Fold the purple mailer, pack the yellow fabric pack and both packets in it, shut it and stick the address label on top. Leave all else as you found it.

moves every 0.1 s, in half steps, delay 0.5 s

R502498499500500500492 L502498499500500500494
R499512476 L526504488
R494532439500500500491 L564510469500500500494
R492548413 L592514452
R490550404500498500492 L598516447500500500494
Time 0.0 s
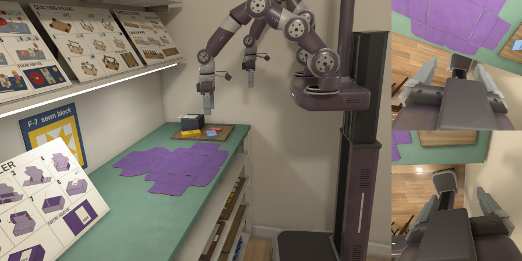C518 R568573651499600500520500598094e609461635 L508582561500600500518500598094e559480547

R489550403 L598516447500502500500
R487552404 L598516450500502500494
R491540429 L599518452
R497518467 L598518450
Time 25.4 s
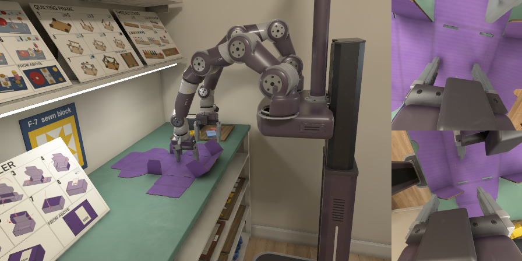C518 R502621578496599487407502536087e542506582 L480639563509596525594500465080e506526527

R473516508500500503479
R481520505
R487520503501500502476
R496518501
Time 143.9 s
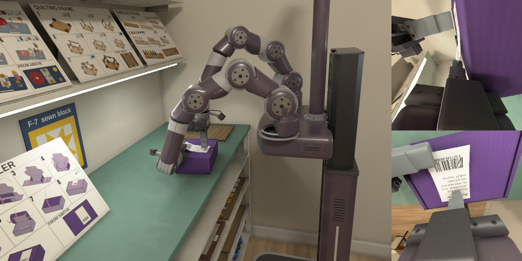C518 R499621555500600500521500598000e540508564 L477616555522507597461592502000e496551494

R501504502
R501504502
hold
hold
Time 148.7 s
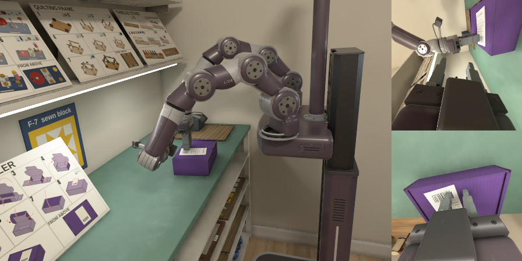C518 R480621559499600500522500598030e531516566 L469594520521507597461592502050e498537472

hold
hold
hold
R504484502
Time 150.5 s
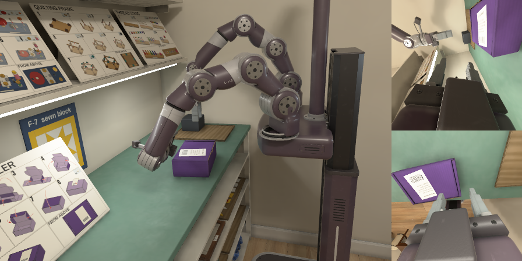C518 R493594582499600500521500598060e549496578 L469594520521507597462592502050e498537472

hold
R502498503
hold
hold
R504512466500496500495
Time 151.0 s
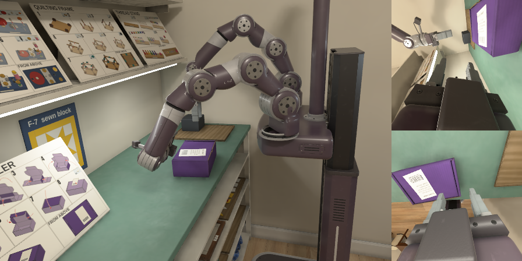C518 R493594582500600500522500598060e549496578 L469594520521507597462592502050e498537472

R507528430500494500489
R509536410500492500500
R508538408500490500494
R509540410500490500500
R509540413498490501495
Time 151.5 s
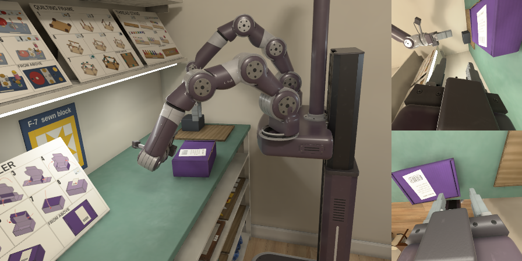C518 R493594582500600500521500598057e549496577 L469594520521507597462592502050e498537472

R509544420498492501500
R509550433497492500496
R504556456497492500500
R504560479
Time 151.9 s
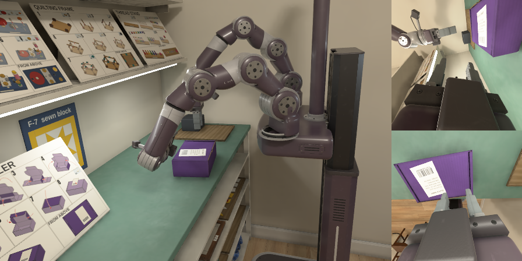C518 R494602563500600501515499599043e546500568 L469594520521507597462592502050e498537472

R504552495498496501500
R503538500
R503520500
R503504500
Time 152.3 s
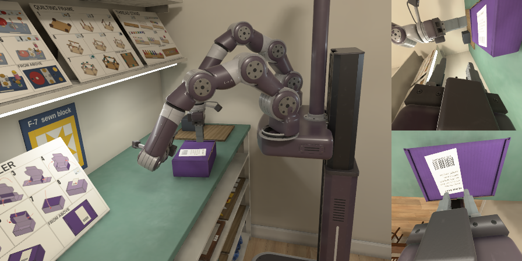C518 R495612548501600501509499600034e541506560 L469594520521507597462592502050e498537472

R504494502
R497484502
R465484504
R439492506
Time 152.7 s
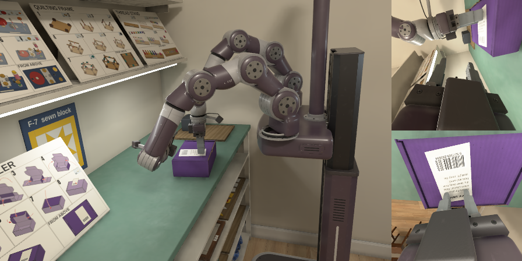C518 R495622546500600500507500600034e538511559 L469594520521507597462592502050e498537472

R451508505
R481516502
R501512502
hold
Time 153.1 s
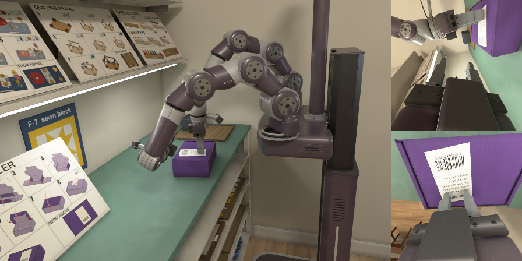C518 R495621546500600500507500600034e538510559 L469594520521507597462592502050e498537472

R504494502
R498486501
R465484504
R439492506
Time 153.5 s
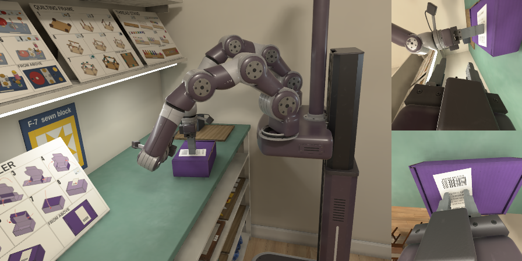C518 R486621547501600500507500600034e534515559 L468594520521507597462592502050e498537472

R451506505
R481518502
hold
R506502501
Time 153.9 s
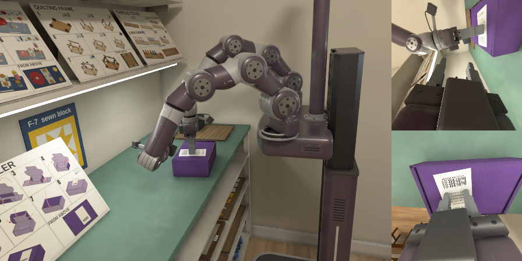C518 R485620547500600500507500600034e533516560 L469594520521507597462592502050e498537472

R506486501
R508464507500500500510
R521440534
R537424565500500500511
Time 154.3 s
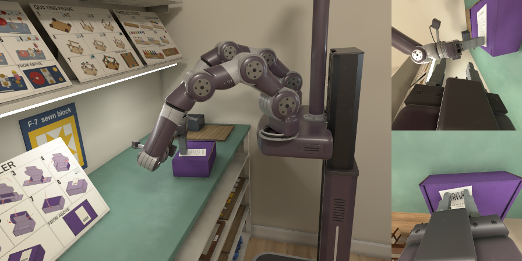C518 R476621547500600500507500600034e529520560 L468594520521507597462592502050e498537472

R546418580
R548420582502502499507
R543428573
R535440559500500497500
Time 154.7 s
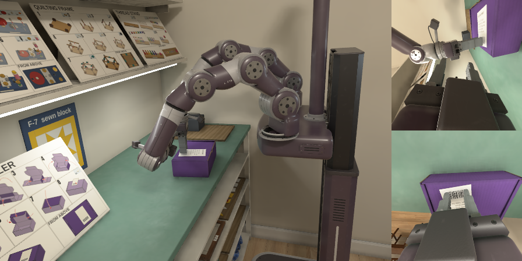C518 R476618548500600500507500600042e530518561 L468594520521507597462592502050e498537472

R521464534
R509486516
hold
hold
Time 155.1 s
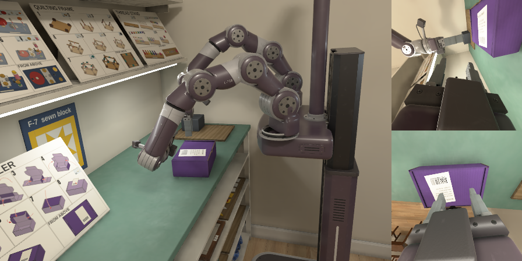C518 R486600564499600500507500600060e543501571 L469594520521507597462592502050e498537472

hold
hold
hold
hold
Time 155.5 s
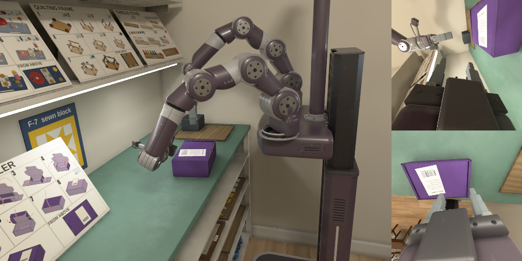C518 R489594570500600500507500600060e546498573 L469594520521507597462592502050e498537472

hold
hold
hold
hold
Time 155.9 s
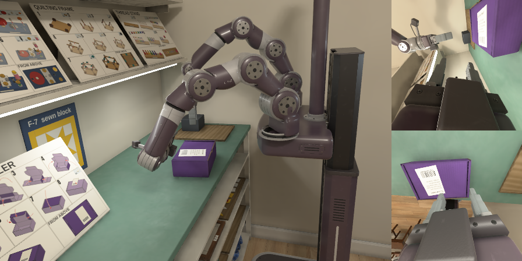C518 R489594570500600500507500600060e546498573 L469594520521507597462592502050e498537472

hold
hold
hold
hold
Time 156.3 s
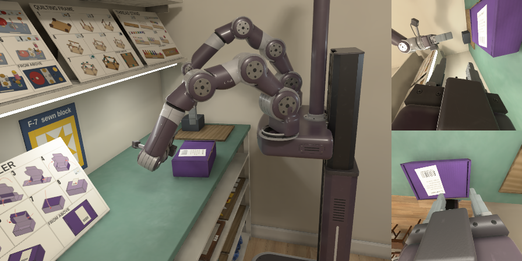C518 R489594570500600500507500600060e546498573 L469594520521507597462592502050e498537472

done
